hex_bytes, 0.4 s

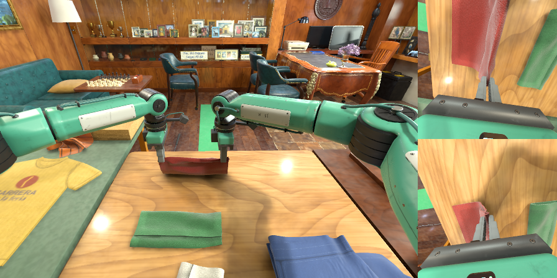R 52 428 552, 0 100 1, 4 1 -100, 8. L -169 421 544, 0 100 -1, 4 -1 -100, 6. Base. Head 0 32. Camera 1326, 0 53 85, 100 0 0

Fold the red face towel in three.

7F693F91C7CF7FD800F1A7EF9489377F2802802F5F800800800800800
